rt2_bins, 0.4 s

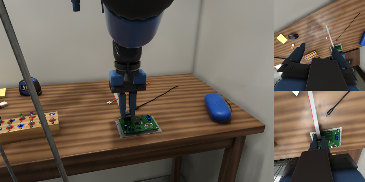R 431 -62 41, -1 0 -100, 55 -83 -1, 16. L 580 122 310, 0 0 -100, 0 -100 0, 94. Camera -94 -269 360, 86 29 -41, 33 -95 1

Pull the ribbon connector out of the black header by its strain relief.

0 128 128 131 128 128 128 255 128 128 128 128 128 128 0
